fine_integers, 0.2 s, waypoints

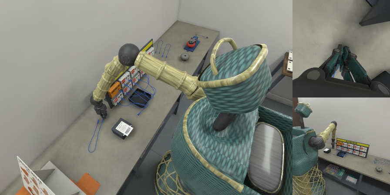R 809 4 820, 0 0 -100, -95 -32 0, 4. Base. Camera 147 337 1912, 33 -49 -81, -86 -51 -4
80871,424,81984,-25516,18278,-19,382,0,0,0

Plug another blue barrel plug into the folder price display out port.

79543,-250,81957,-25009,19097,-74,0,8,0,3
